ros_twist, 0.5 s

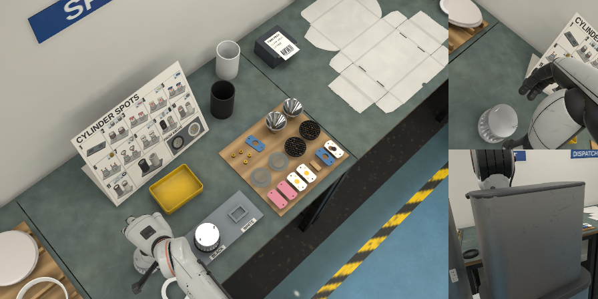R 539 -59 129, 0 -1 -100, 99 -14 0, 93, tips 22 9 177, 34 123 178, 9 123 178, -14 57 94, -30 56 84. Base. Camera 156 124 1566, 27 -36 -89, -75 -66 4

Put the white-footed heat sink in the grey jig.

twist: {linear: {x: 0.005, y: 0.010, z: -0.009}, angular: {x: -0.01, y: 0.00, z: 0.07}}
gripper: {position: 0.093}
thumb: {thumb_x: 0.000, thumb_y: 0.000, thumb_z: 0.000}
index: {index_x: 0.000, index_y: 0.000, index_z: 0.000}
middle: {middle_x: 0.000, middle_y: 0.000, middle_z: 0.000}
ring: {ring_x: 0.000, ring_y: 0.000, ring_z: 0.000}
little: {little_x: 0.000, little_y: 0.000, little_z: 0.000}
cmd_vel: {linear: {x: 0.000, y: 0.000}, angular: {z: 0.000}}
